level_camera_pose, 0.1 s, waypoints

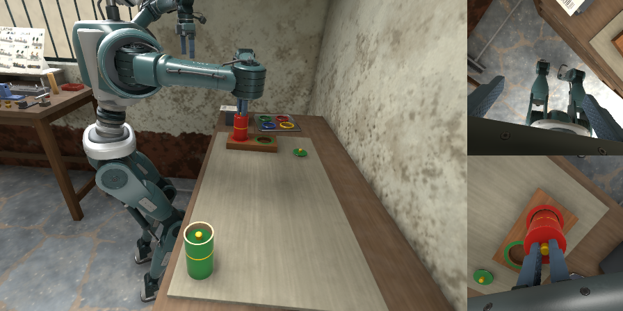R 47 344 931, 0 100 1, -69 0 72, 12. L -199 161 1156, 0 100 0, 44 0 -90, 110. Base. Camera 1321, 2 51 86, 100 -4 0
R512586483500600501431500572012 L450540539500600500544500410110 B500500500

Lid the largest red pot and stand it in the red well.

R512587483500600501431500572000
